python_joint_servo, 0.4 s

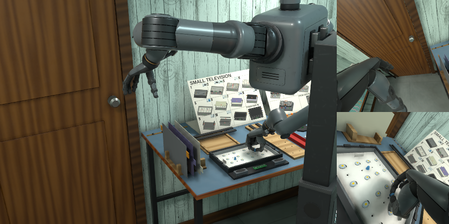R joints -38 20 -21 91 -37 -20 62, 279 -283 27, 0 0 -100, 98 -18 0, 0, tips 17 33 108, 24 53 109, 6 45 64, -13 42 57. L joints 84 86 -88 118 -116 54 -117, 529 199 437, 0 1 -100, -100 0 0, 96, tips 17 13 122, 29 -106 123, 6 -107 125, -18 -107 121. Torso joints 901. Base. Camera -432 1310 968, 56 -73 -39, -81 -59 -5
right.servo_j([-0.657, 0.342, -0.367, 1.585, -0.643, -0.354, 1.075])
right.gripper.move(0.000)
right.move_thumb(0.017, 0.033, 0.108)
right.move_index(0.024, 0.053, 0.109)
right.move_middle(0.006, 0.045, 0.064)
right.move_ring(-0.013, 0.042, 0.057)
left.servo_j([1.468, 1.493, -1.527, 2.056, -2.019, 0.941, -2.048])
left.gripper.move(0.096)
left.move_thumb(0.017, 0.013, 0.122)
left.move_index(0.029, -0.106, 0.123)
left.move_middle(0.006, -0.107, 0.125)
left.move_ring(-0.018, -0.107, 0.121)
torso.move(0.901)
base.move(0.000, 0.000, 0.000)

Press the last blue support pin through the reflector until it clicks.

right.servo_j([-0.649, 0.308, -0.345, 1.535, -0.680, -0.317, 1.076])
right.move_thumb(0.018, 0.040, 0.105)
right.move_index(0.024, 0.048, 0.106)
right.move_ring(-0.013, 0.041, 0.057)
left.servo_j([1.468, 1.493, -1.528, 2.054, -2.019, 0.941, -2.049])
